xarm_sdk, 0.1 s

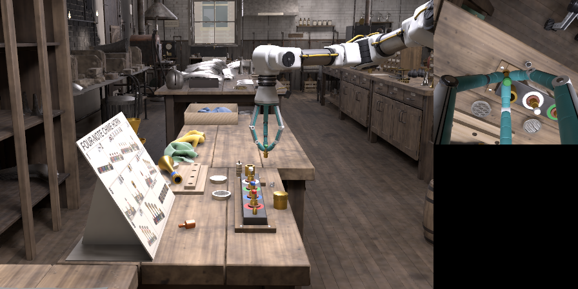R 454 -489 120, 1 -1 -100, 14 99 0, 8, tips 0 -9 199, 11 6 199, -8 5 199. Base. Camera 722 1032 471, -7 -97 -22, -100 7 -1
arm.set_servo_cartesian([454.5, -489.0, 120.0, -179.7, 0.4, 171.8])
arm.set_gripper_position(39)
arm.move_thumb(0.0, -9.2, 199.0)
arm.move_index(10.6, 6.2, 199.1)
arm.move_middle(-8.4, 5.2, 199.3)
base.move(0.0, 0.0, 0.0)

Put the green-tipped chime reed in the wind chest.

arm.set_servo_cartesian([480.0, -427.5, 133.5, -180.2, 0.0, 179.3])
arm.set_gripper_position(0)
arm.move_thumb(0.0, -2.0, 196.5)
arm.move_index(-1.5, -0.5, 194.4)
arm.move_middle(3.4, -0.9, 194.5)
